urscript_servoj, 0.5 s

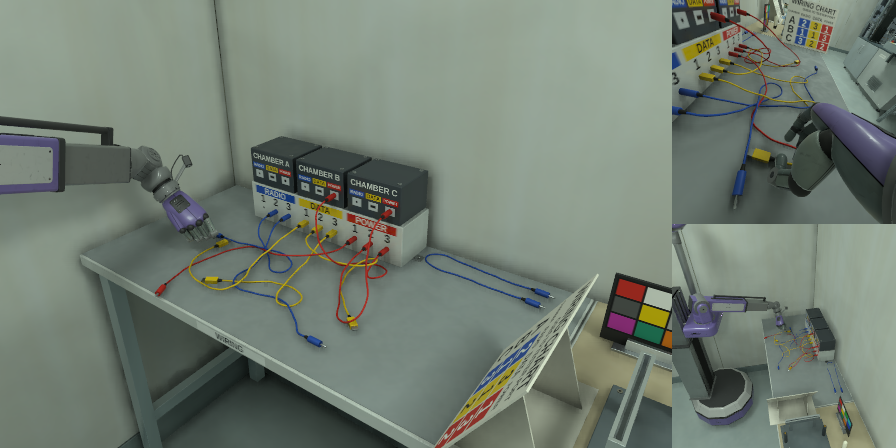R joints -30 69 181 -42 -79 147, 670 190 798, 41 -2 -91, -13 -99 -3, 7, tips 17 29 104, 18 67 106, 7 35 84, -9 30 76, -18 31 67. Torso joints 714. Base. Camera 71 -849 1423, 62 63 -46, 70 -71 -2
servoj([-0.5157, 1.2085, 0.181, -0.7329, -1.3814, 2.5715])
rq_move(237)
set_thumb([0.017, 0.029, 0.104])
set_index([0.018, 0.067, 0.106])
set_middle([0.007, 0.035, 0.084])
set_ring([-0.009, 0.030, 0.076])
set_little([-0.018, 0.031, 0.067])
set_torso([0.714])
set_base([0.000, 0.000, 0.0000])

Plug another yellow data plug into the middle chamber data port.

servoj([-0.5029, 1.1865, 0.188, -0.7536, -1.2924, 2.5125])
set_thumb([0.018, 0.029, 0.104])
set_index([0.017, 0.066, 0.105])
set_middle([0.007, 0.036, 0.086])
set_ring([-0.008, 0.031, 0.077])
set_little([-0.018, 0.032, 0.071])
set_base([0.000, 0.000, 0.0001])
